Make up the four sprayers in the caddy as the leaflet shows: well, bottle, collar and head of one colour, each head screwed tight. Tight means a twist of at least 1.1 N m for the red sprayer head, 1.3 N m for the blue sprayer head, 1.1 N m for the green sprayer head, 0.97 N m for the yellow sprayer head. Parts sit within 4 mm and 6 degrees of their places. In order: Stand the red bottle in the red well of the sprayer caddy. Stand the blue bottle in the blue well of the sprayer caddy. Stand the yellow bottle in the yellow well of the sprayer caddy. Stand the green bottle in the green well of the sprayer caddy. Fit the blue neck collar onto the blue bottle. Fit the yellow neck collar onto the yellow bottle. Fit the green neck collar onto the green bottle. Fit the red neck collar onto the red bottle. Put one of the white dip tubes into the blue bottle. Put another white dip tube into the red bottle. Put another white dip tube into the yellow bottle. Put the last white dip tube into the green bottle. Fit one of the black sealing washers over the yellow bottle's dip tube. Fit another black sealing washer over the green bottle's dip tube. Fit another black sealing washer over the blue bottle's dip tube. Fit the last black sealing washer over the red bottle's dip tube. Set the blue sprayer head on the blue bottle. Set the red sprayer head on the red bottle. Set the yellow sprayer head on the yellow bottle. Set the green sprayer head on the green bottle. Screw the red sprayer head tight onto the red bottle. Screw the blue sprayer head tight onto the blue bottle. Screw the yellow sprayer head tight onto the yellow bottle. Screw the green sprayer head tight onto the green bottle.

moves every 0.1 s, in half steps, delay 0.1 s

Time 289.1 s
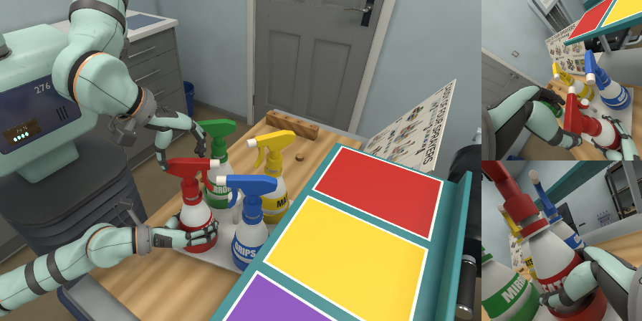C541 R477632356556524579582499443066t518503604i522581605m507580605e366631307 L474585353500600499420499440057t513495605i520425606m505426605e447505404

hold
hold
L501498502
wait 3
L503500501
hold
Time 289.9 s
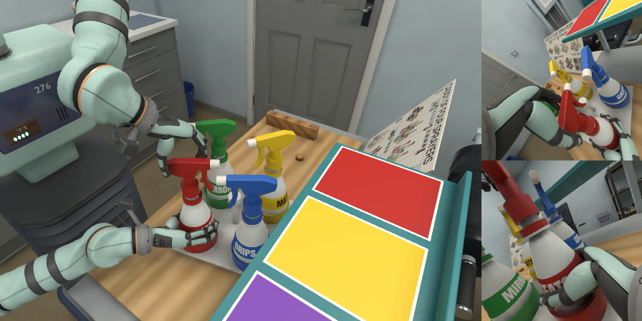C541 R477632356556524579582499443066t518503604i522581605m507580605e366631307 L475587353500600499420500441057t513495605i520425606m505426605e448506403

hold
hold
L502498503500548500500t500495500i500504500m500506500
L505498504500598500500t500489500i500510500m500511500e563498576
L505498504500614500500t500488500i500499500m500512500
L504500502498616501500t499489500m500505500
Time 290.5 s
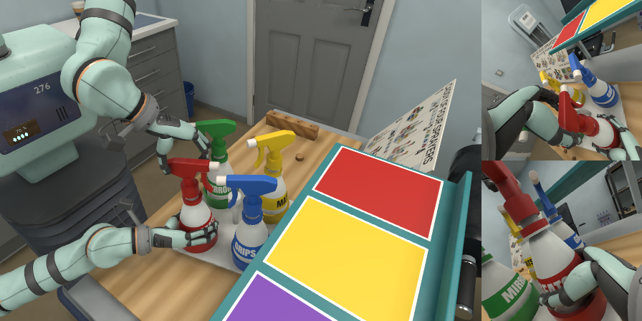C541 R477632355556524579582499443066t518503604i522581605m507580605e366631307 L475588353500600500404500473052t513493605i519427606m505431605e454505411

L503500501498616501500t499491500m500505500
L504500499498614501500t499490499i501507500m500505499
L504500499500614500500t500478495i500515499m500511496
L504500499500616500500t502467489i500522498m500516494
L503500498498614501500t501470489i499521497m500514495e547584560
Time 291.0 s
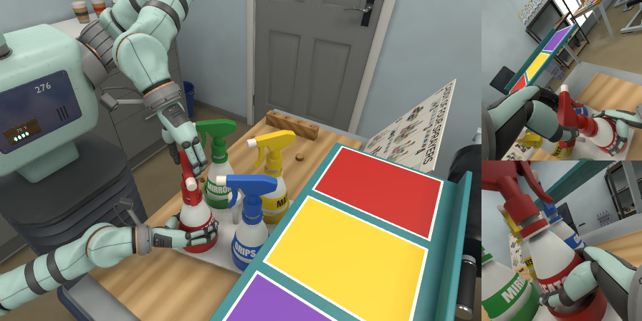C541 R477632356556524579582499442066t518503604i522581605m507580605e366631307 L476588353500600501433499574035t515483605i519428605m505442604e476519439

L504500495499612503500t500477491i500519496m500511497
L504500495499612503500t498484494i500515497m500508498
L503500493498614504500t497489497i500510499m500505500
L500500493499616503500t495495499i500505500m499502501
L497498495501608504500t496497499i500503499m499500500
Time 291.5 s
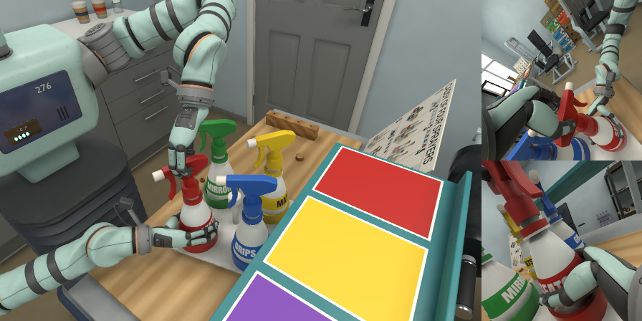C541 R477632356556525579582499442066t518503604i522581605m507580605e366632307 L477588353501600501534499594017t517474603i519438605m506451603e486540446

L498490497501530504500t499498499i500501499m500500499
L499476498499438503500t500499499i500500499m501499499
L498458504500394500500t500500499i500499500
L499450506500386500500t500501500i500497501m500498500e462406537
L499466503498386501500t500502500i500496500m500497500
